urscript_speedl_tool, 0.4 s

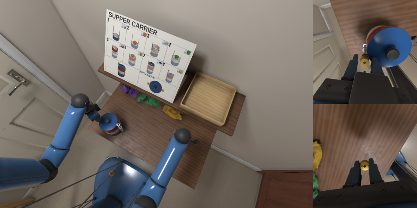R 127 890 135, 0 100 0, 4 0 -100, 23. L -336 860 287, 0 100 0, 62 0 -78, 36. Base. Camera 1037, 2 92 40, 100 -2 0

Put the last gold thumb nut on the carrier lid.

speedl(in_tool([0.000, 0.000, 0.000, 0.00, 0.00, 0.00]), a=5) # right
rq_move(210) # right
speedl(in_tool([-0.002, -0.001, 0.001, 0.00, 0.00, -0.33]), a=5) # left
rq_move(158) # left
set_base([0.000, 0.000, 0.000])
